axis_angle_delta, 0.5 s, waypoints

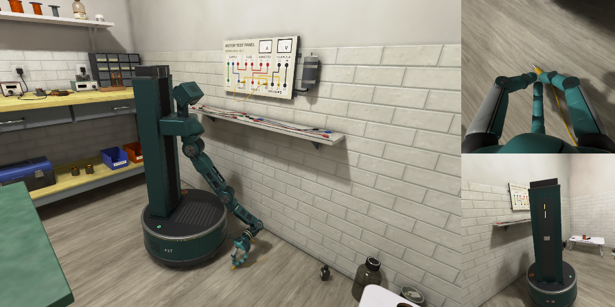R 354 -160 42, -30 -44 -85, 48 70 -53, 6, tips 0 -11 152, 9 5 151, -10 6 151. Base. Camera 518 -1186 1133, -17 91 -37, 98 19 1

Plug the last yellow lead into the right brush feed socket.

rotation: -0.79 -0.45 0.41 0.2; gripper: 2.4; thumb: 0.0 -0.9 0.1; index: 0.8 0.5 0.1; middle: -0.6 0.4 0.1
base: 0.0 0.0 0.0
